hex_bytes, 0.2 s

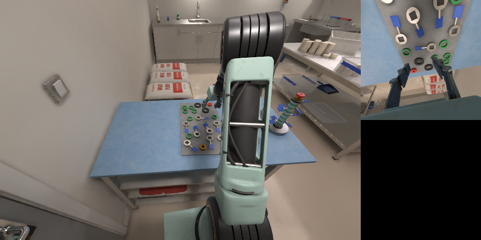R 186 530 657, -6 91 41, -99 1 -15, 68. Base. Camera 680, 0 71 71, 100 0 0

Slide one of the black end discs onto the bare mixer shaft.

744790A328077307FF80F800800800
